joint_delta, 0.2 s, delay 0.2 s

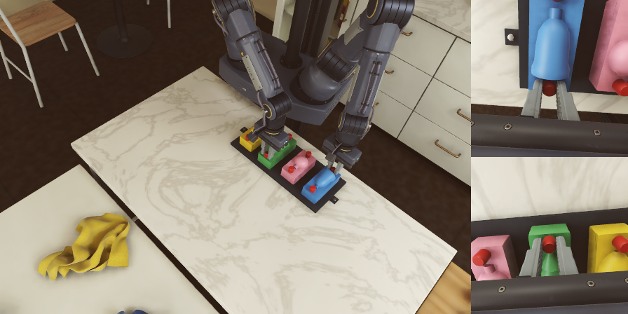R joints -38 63 12 87 -33 50 82, 374 150 925, 0 0 -100, -18 -98 0, 18. L joints 2 21 -34 129 -13 22 -32, 298 359 925, 0 0 -100, -18 -98 0, 18. Torso joints 592. Base. Camera 1134 477 1956, -52 -31 -79, -57 82 5

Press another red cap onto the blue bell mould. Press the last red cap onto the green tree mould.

R501507497499498493501482 L512511507498506490493483 T498 B500500500
